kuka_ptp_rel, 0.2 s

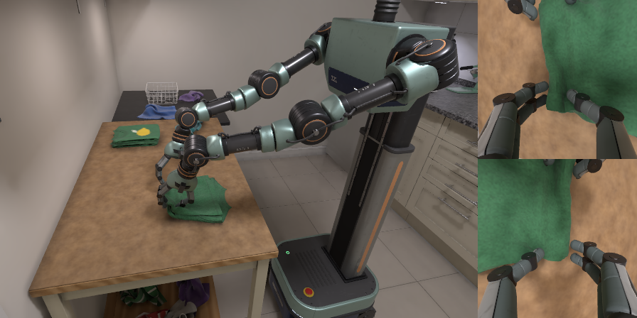R joints 56 -10 22 7 -57 -5, 721 -70 44, 31 25 -92, 93 13 35, 40, tips 0 -29 146, 12 28 147, -12 28 147. L joints 54 -11 24 5 -57 -4, 722 66 45, 33 -23 -92, -92 13 -36, 27, tips 0 23 145, 12 -21 146, -12 -21 146. Torso joints 742. Base. Camera 728 799 632, -25 -83 -50, -96 26 5

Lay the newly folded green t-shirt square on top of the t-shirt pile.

R: PTP_REL {A1 -0.16, A2 -0.07, A3 1.78, A4 -0.38, A5 -0.52, A6 0.08}
R: GRIP(40.1)
L: PTP_REL {A1 -0.44, A2 0.06, A3 2.18, A4 0.05, A5 -0.46, A6 -0.23}
L: GRIP(27.6)
